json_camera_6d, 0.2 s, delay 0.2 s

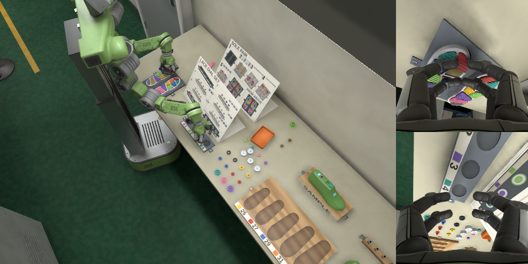R 42 28 1720, 26 54 80, 47 -79 39, 37, tips 18 -26 131, 18 26 131, -18 26 131, -18 -26 130. L -193 -391 2008, 2 63 78, 94 24 -22, 13, tips 18 15 131, 18 -13 131, -18 -7 130, -18 7 130. Base. Camera 1593, -8 -47 -88
{"right": {"position": [0.042, 0.028, 1.720], "rotation": [-0.846, -0.276, 0.457, 0.469, -0.793, 0.388], "gripper": 0.037, "thumb": [0.018, -0.026, 0.131], "index": [0.018, 0.026, 0.131], "middle": [-0.018, 0.026, 0.131], "ring": [-0.018, -0.026, 0.130]}, "left": {"position": [-0.193, -0.391, 2.008], "rotation": [0.327, -0.737, 0.592, 0.945, 0.242, -0.220], "gripper": 0.013, "thumb": [0.018, 0.015, 0.131], "index": [0.018, -0.013, 0.131], "middle": [-0.018, -0.007, 0.130], "ring": [-0.018, 0.007, 0.130]}, "base": [0.000, 0.000, 0.000]}

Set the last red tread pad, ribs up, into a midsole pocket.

{"right": {"position": [0.042, 0.028, 1.720], "rotation": [-0.846, -0.276, 0.457, 0.469, -0.793, 0.388], "gripper": 0.037, "thumb": [0.018, -0.026, 0.131], "index": [0.018, 0.026, 0.131], "middle": [-0.018, 0.026, 0.130], "ring": [-0.018, -0.026, 0.130]}, "left": {"position": [-0.192, -0.393, 2.004], "rotation": [0.327, -0.736, 0.593, 0.945, 0.242, -0.220], "gripper": 0.022, "thumb": [0.018, 0.020, 0.131], "index": [0.018, -0.019, 0.131], "middle": [-0.018, -0.014, 0.130], "ring": [-0.018, 0.014, 0.130]}, "base": [0.000, 0.000, 0.000]}
